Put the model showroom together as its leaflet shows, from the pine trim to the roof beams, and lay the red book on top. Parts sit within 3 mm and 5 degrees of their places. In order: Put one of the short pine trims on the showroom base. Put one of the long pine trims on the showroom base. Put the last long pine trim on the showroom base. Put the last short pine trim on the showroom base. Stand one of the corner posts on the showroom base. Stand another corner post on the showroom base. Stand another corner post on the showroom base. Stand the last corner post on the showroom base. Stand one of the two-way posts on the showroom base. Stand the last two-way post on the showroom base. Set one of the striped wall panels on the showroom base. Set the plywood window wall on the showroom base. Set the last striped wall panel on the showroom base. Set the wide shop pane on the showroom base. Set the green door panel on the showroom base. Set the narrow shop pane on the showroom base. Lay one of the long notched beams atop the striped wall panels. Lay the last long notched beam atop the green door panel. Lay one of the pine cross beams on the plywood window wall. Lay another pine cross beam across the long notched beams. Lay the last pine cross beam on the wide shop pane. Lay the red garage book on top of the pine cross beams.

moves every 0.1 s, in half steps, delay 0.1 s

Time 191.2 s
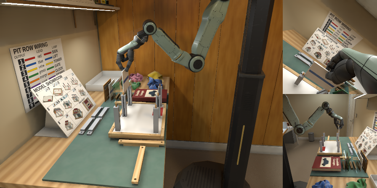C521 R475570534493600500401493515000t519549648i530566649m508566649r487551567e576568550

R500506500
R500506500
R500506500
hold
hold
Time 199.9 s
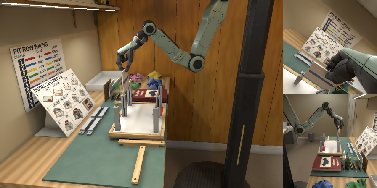C521 R475571534494600501401494515000t520549648i531566649m509566649r487551567e576568550

R500506500
hold
hold
R500506500
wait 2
R500500500
R500494500
R500494500
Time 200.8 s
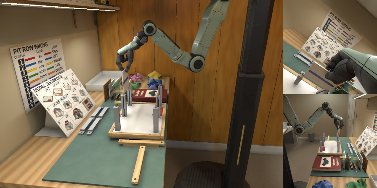C521 R475571534494600501401494515000t520549648i531566649m509566649r487551567e576568550

hold
hold
hold
hold
hold
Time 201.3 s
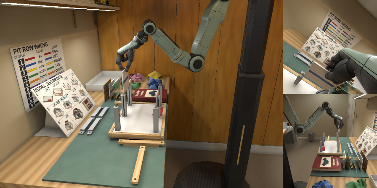C521 R475570534494600501401494515000t520549648i531566649m509566649r487551567e575568550

hold
R502500499500498500500
hold
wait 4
R501500502
R501500502498502501500
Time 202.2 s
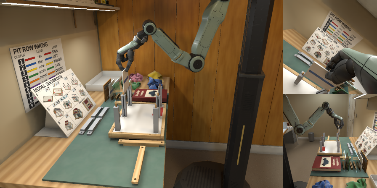C521 R475570534494600501401494515000t520549648i531566649m509566649r487551567e576568550

R498500501
hold
R500500500
hold
hold
hold
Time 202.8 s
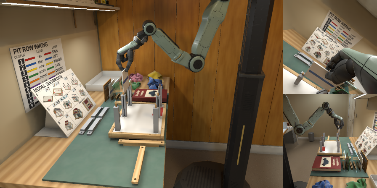C521 R475571534493600500401493515000t520549648i531566649m509566649r487551567e576568550

hold
R501498497502500499500
hold
hold
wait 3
R499500503
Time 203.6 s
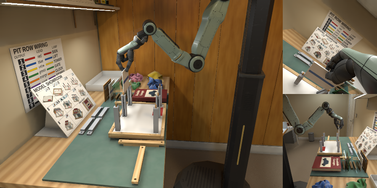C521 R475570534494600501401494515000t520549648i531566649m509566649r487551567e576568550

hold
hold
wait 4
R500504500
R500508500
R501508502
